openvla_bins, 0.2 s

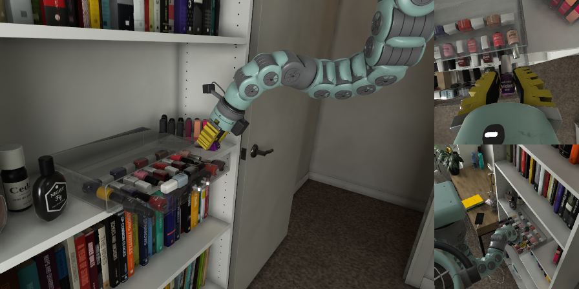R -19 -10 773, -48 70 52, 52 -25 82, 22. Camera 348, 6 -94 -34

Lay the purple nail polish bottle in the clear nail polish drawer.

124 139 135 129 128 129 43
